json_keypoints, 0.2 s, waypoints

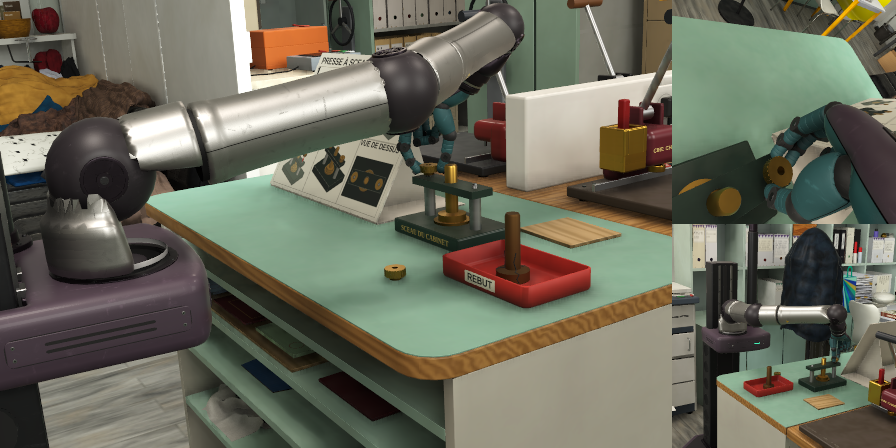R 601 234 109, 0 -1 -100, -70 72 -1, 23, tips 14 27 124, 24 65 125, 7 65 125, -10 40 66, -21 39 59. Camera -53 -908 382, 38 89 -27, 91 -41 -7
{"arm": {"points": [601.0, 235.4, 228.6, 616.2, 218.9, 108.7, 586.1, 249.9, 108.4], "thumb": [14.4, 27.1, 124.4], "index": [23.9, 65.2, 125.2], "middle": [6.5, 65.4, 125.0], "ring": [-9.7, 40.1, 65.6], "little": [-21.5, 39.0, 59.1]}}

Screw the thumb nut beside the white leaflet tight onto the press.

{"arm": {"points": [600.8, 234.8, 227.9, 604.5, 221.5, 108.0, 597.3, 246.7, 107.9], "thumb": [17.5, 55.0, 114.4], "index": [21.9, 52.7, 121.3], "middle": [5.6, 52.8, 120.3], "ring": [-9.7, 40.1, 63.1], "little": [-20.4, 39.0, 56.6]}}
